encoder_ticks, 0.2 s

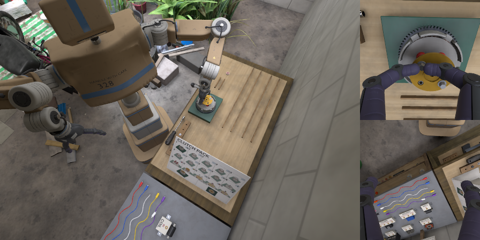R joints 144 27 -112 105 -84 46 71, 340 -228 1274, 0 0 -100, 0 100 0, 126, tips 0 -74 146, 0 74 147. L joints 90 68 -112 119 -71 -10 83, 284 402 956, 0 0 -100, -55 83 0, 4, tips 0 13 130, 0 -8 131. Torso joints 628. Base. Camera 715 34 1961, -35 16 -92, 49 87 -4
3681,2353,776,3242,1096,2572,2861,126,0,-74,146,0,74,147,3076,2817,776,3398,1243,1929,2990,4,0,13,130,0,-8,131,628,0,0,2048

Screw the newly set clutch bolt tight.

3681,2352,775,3241,1096,2572,2860,126,0,-74,146,0,74,147,3074,2819,776,3397,1245,1929,2640,0,0,7,127,0,2,125,628,0,0,2048
